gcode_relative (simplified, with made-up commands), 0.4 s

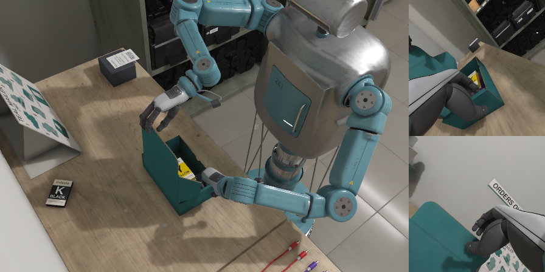R 609 -37 291, 50 3 -87, 86 4 50, 27, tips 15 26 124, 21 68 125, 4 67 125. L 493 102 62, 3 -17 -99, -19 97 -17, 26, tips 15 -26 124, 21 -67 126, 4 -67 126. Base. Camera 916 645 1169, -37 -52 -77, -85 53 5

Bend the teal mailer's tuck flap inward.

T1 G91 G1 X-0.7 Y0.1 Z-4.7 A0.0 B0.0 C0.0 S15.5
T1 M100 (thumb) 0.2 3.1 0.0
T1 M100 (index) 0.0 -5.7 0.0
T1 M100 (middle) 0.0 -7.2 0.1
T2 G91 G1 X0.0 Y0.0 Z0.0 A0.0 B0.0 C0.0 S11.2
T2 M100 (thumb) 0.2 -4.8 0.0
T2 M100 (index) 0.0 9.1 -0.9
T2 M100 (middle) 0.0 8.7 -0.9
